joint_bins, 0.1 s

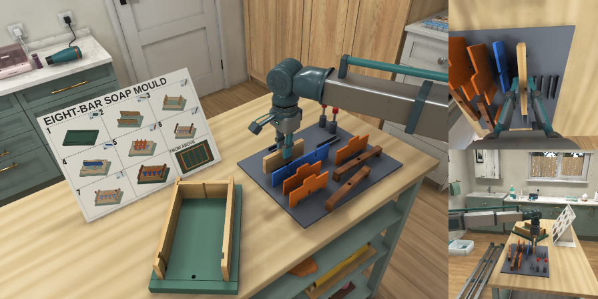R joints 67 91 172 154 0 -91 -67, 361 -722 75, 0 0 -100, 1 -100 0, 11. Torso joints 618. Base. Camera 810 -191 657, -35 -70 -63, -85 52 -10

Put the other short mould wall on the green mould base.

127 134 129 129 128 122 130 0 128 128 128 128
